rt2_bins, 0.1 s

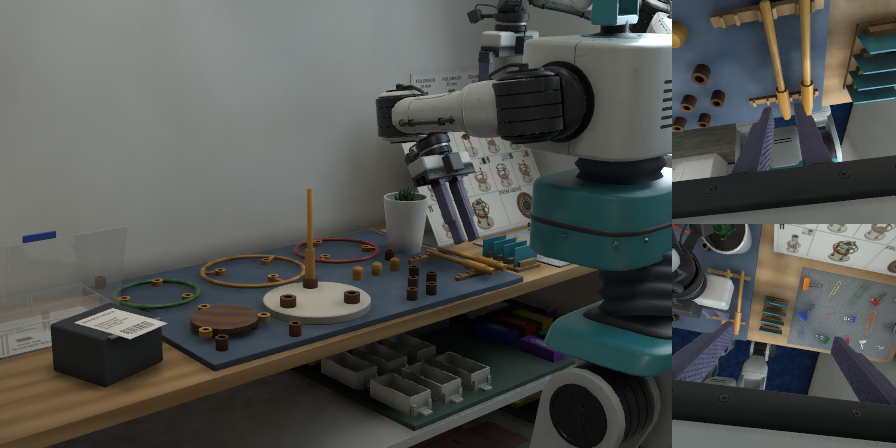R 435 -220 304, 0 0 -100, 0 -100 0, 128. L 395 -56 84, -50 3 -86, -6 -100 0, 27. Base. Camera -726 1308 552, 72 -65 -25, -67 -74 0

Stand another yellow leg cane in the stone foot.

0 128 128 128 128 128 128 0 126 128 125 128 128 128 200 128 128 128
